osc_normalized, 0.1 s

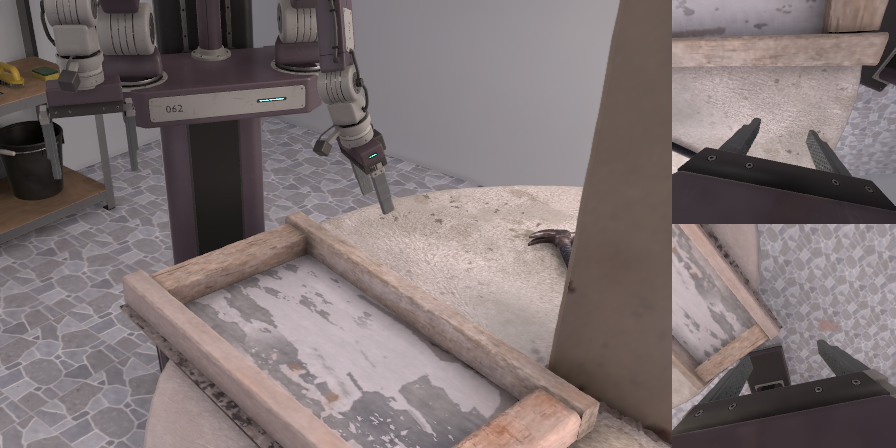R 470 -280 1019, 0 0 -100, 0 -100 0, 110. L 406 244 856, -5 33 -94, -99 -13 0, 78. Camera 1683 -257 1560, -83 27 -49, 30 95 2

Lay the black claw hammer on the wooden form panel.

[0.000, 0.000, 0.000, 0.000, 0.000, 0.000, -1.00, 0.014, 0.153, 0.011, 0.034, -0.004, -0.028, -0.37]
